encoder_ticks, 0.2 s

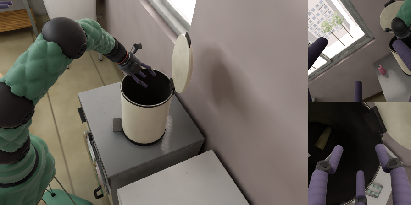R joints 7 7 42 85 96 -50 24, 568 -401 402, 31 -58 -75, 36 -67 66, 58. L joints -6 -36 28 125 94 39 48, 415 46 742, 64 -76 -7, -77 -63 -13, 102. Torso joints 490. Camera -161 -634 1155, 62 16 -77, 34 -94 8
2133,2133,2528,3015,3135,1485,2320,58,1979,1640,2366,3476,3114,2487,2599,102,490

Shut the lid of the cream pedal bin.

2116,2126,2467,3002,3217,1445,2231,18,1979,1640,2366,3476,3114,2486,2599,102,490
